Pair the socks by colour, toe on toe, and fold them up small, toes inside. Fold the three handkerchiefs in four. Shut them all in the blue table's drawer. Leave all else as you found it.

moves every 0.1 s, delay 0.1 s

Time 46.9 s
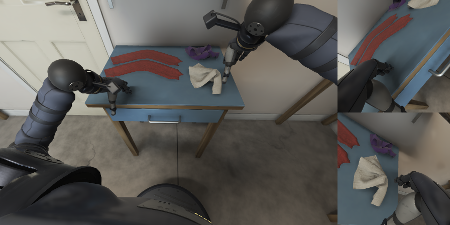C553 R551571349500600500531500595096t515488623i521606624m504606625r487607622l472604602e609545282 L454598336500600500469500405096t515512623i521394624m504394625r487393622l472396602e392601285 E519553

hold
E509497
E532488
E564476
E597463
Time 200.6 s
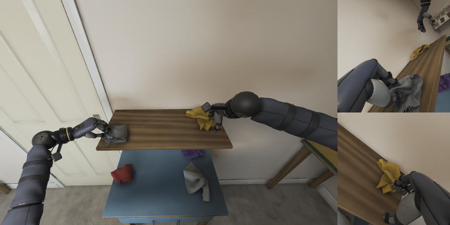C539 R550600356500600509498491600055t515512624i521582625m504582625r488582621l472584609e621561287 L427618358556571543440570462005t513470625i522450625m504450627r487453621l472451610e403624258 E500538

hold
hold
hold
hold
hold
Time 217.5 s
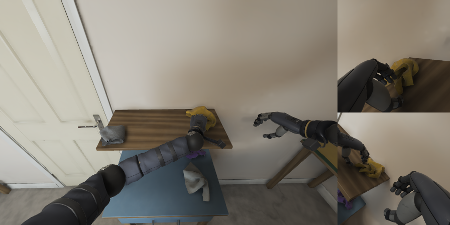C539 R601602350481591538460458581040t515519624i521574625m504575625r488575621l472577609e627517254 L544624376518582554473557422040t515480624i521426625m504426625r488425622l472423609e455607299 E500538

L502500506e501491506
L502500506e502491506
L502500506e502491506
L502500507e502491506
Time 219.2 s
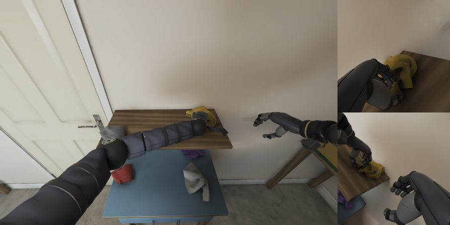C539 R601603350481591538460458581040t515519624i521574625m504575625r488575621l472577609e627517254 L546626380511594533469535411024t515472624i521433625m504434625r488436622l472433609e459584310 E500538

L499501499494500502500t500499501i500504500m500504500r500506500l501505500
L499501498t500498501i500504500m500504500r500506500l500505500
L499501498t500497500i500504500m500504500r500506500l500505500
L499501497t500497500i500504500m500505500r500506500l500505500
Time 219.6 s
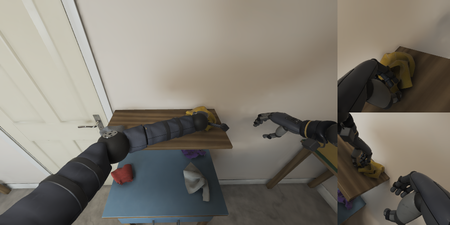C539 R601603350481591538460458581040t515519624i521574625m504575625r488575621l472577609e627517254 L546626379509596526469528409016t515469624i521438625m504439625r488444622l472440609e460582311 E500538

L498501497t500496500i500505500m500505500r500506500l500505500
L499501498i500505500m500505500r500506499l500505500
L499501498t499497500i500505500m500505500r500505499l500505500
L499502498t499496500i500506500m500505500l500505500
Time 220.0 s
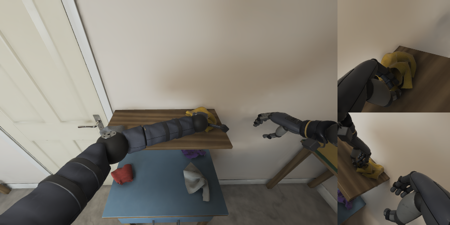C539 R601603350481591538460458581040t515519624i521574625m504575625r488575621l472577609e627517254 L545627378509596526469528409006t516465624i521443626m504444625r488451622l472446609e459583311 E500538

L499501499i500506500m500505500l500504500
Lt500496500i500507499m500505500
L499501500t500496500i500508498m500506500
Lt500499500i500505499m500502499
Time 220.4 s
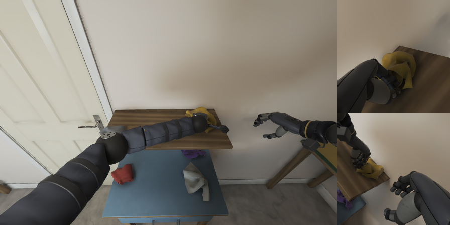C539 R601603350481591538460458581040t515519624i521574625m504575625r488575621l472577609e627517254 L545627378509596526469528409000t515463625i521447626m504449626r488453621l472451609e458583311 E500538

Lt500493498i499507498m500503498
Lt501488496i499510497m501505497
Lt501485495i499511496m501506497
hold
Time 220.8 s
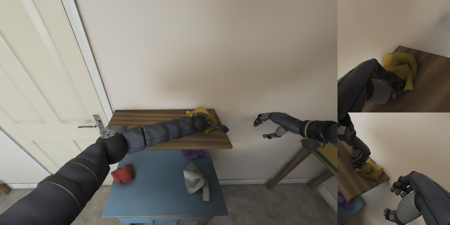C539 R601603350481591538460458581040t515519624i521574625m504575625r488575621l472577609e627517254 L545626378509596527469528409000t515463625i521448626m504449626r488453621l472451609e458583311 E500538

hold
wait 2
L499499499
L498495498
L498492498501500500500
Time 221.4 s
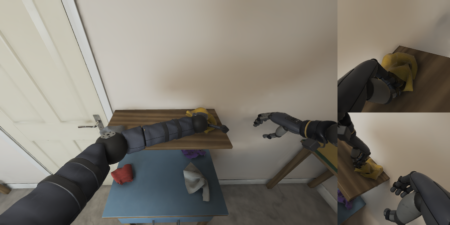C539 R601603350481591538460458581040t515519624i521574625m504575625r488575621l472577609e627517254 L545626377509596526469528409000t515463625i522449626m504449626r488453621l472451609e458582311 E500538

L499491498502500499500e495495502
L499492498502500499500
L498492497
L493493497501501500500
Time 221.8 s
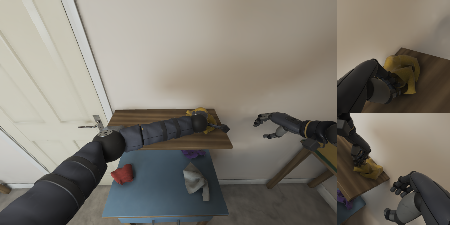C539 R601603350481591538460458581040t515519624i521574625m504575625r488575621l472577609e627517254 L544622376510595529469530410000t515463625i522449626m504449626r488453621l472451609e456581312 E500538

L488493497502502499500
L485494497
L484494497501501500500
L485494497501502500500
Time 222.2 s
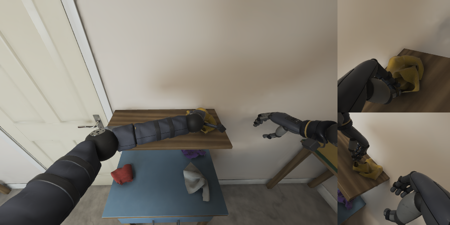C539 R601603350481591538460458581040t515519624i521574625m504575625r488575621l472577609e627517254 L539620375511595530468532411000t515463625i522449626m504449626r488453621l472451609e448581312 E500538

L486495497502502499500
L485497497e481499500
L482499497500501500500e480497500
L480500498e479498499
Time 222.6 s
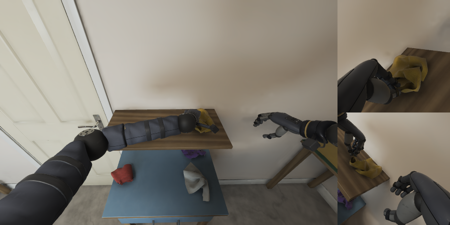C539 R601603350481591538460458581040t515519624i521574625m504575625r488575621l472577609e627517254 L533618374512594532466534412000t515463625i522449626m504449626r488453621l472451609e439581312 E500538

L480500498500501500500
L481500498500502500500
L481499498
L481500497
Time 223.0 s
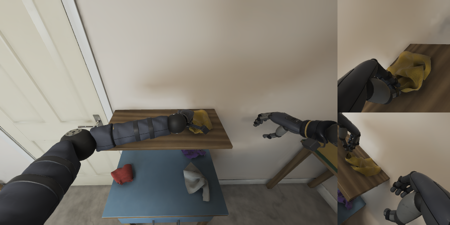C539 R601602350481591538460458581040t515519624i521574625m504575625r488575621l472577609e627517254 L524618373513594532464534413000t515463625i522449626m504449626r488453621l472451609e431581311 E500538

L481500497499501500500
L481500498
L481500498500501500500e481496496
L481500498500502500500
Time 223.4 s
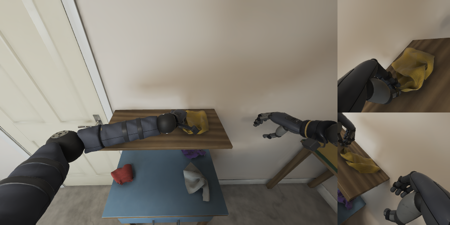C539 R601603350481591538460458581040t515519624i521574625m504575625r488575621l472577609e627517254 L515618372513594531463534414000t515463625i522449626m504449626r488453621l472451609e422580309 E500538

L482500498
L489499499
L496500499
hold
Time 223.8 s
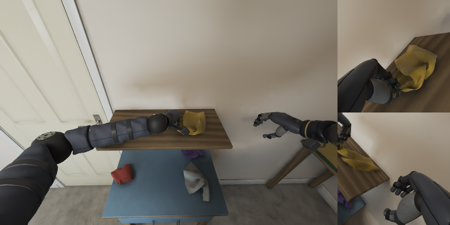C539 R601602350481591538460458581040t515519624i521574625m504575625r488575621l472577609e627517254 L510618371514594531462534414000t515463625i522449626m504449626r488453621l472451609e418580308 E500538

hold
L497486500502500500500
L494472500504500499500
L492466500505500498500
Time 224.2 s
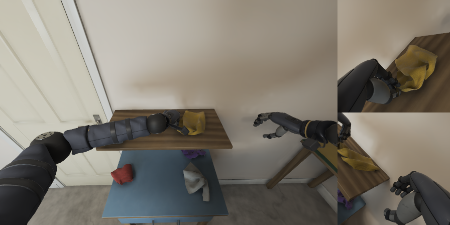C539 R601603350481591538460458581040t515519624i521574625m504575625r488575621l472577609e627517254 L509612371514593534462537415000t515463625i522449626m504449626r488453621l472451609e415578307 E500538

L493468499504500497500e489486499
L493468500504500498500
L494468500505500498500
L493467500505500498500
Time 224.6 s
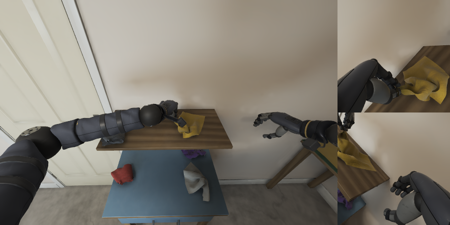C539 R601602350481591538460458581040t515519624i521574625m504575625r488575621l472577609e627517254 L506599372517590539463543417000t515463625i522449626m504449626r488453621l472451609e412572307 E500538

L493467500504500498500
L493467500504500498500e493484499
L493468500505500498500
L493468500505500498500
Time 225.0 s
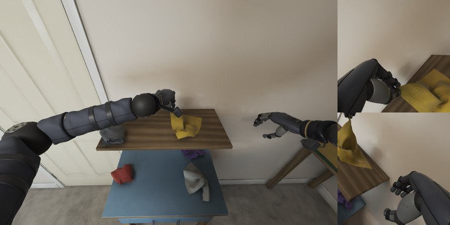C539 R601602350481591538460458581040t515519624i521574625m504575625r488575621l472577609e627517254 L503583372520586546465550421000t515463625i522449626m504449626r488453621l472451609e408566306 E500538

L493468500504500498500
L494468500504500498500
L494470500504500498500
L496481500503500499500e495490498
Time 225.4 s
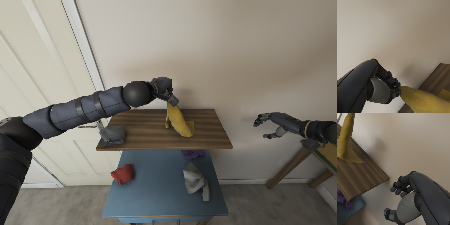C539 R601603350481591538460458581040t515519624i521574625m504575625r488575621l472577609e627517254 L501571372522583551466556424000t515463625i522449626m504449626r488453621l472451609e406562305 E500538

hold
hold
hold
hold
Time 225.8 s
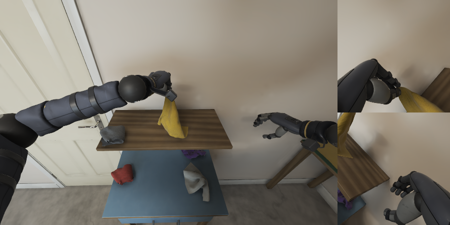C539 R601603350481591538460458581040t515519624i521574625m504575625r488575621l472577609e627518254 L500568372523582553467557425000t515463625i522449626m504449626r488453621l472451609e405561305 E500538

hold
hold
hold
hold
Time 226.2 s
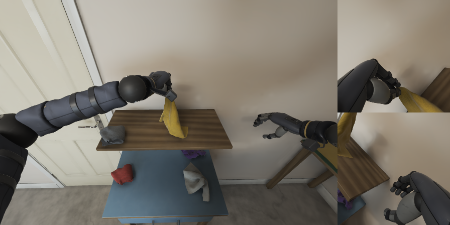C539 R601603350481591538460458581040t515519624i521574625m504575625r488575621l472577609e627518254 L500568372523582553467557425000t515463625i522449626m504449626r488453621l472451609e405561305 E500538

hold
hold
hold
hold
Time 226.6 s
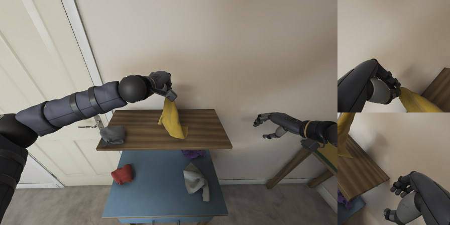C539 R601603350481591538460458581040t515519624i521574625m504575625r488575621l472577609e627518254 L500568372523582552467557425000t515463625i522449626m504449626r488453621l472451609e405561305 E500538

hold
hold
hold
hold
